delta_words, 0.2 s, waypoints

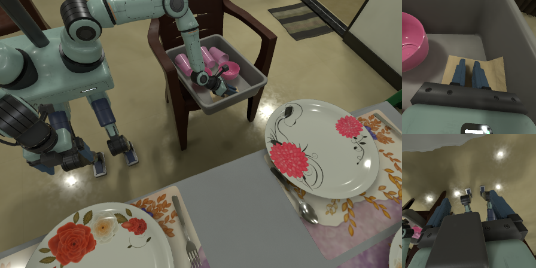R -350 579 237, 0 100 0, -92 0 -39, 94. L 187 860 739, 79 59 15, 25 -10 -96, 20. Camera 1333, 2 87 50, 100 -2 0

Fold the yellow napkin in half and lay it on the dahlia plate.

R right 1 L right 0 tipaway 0
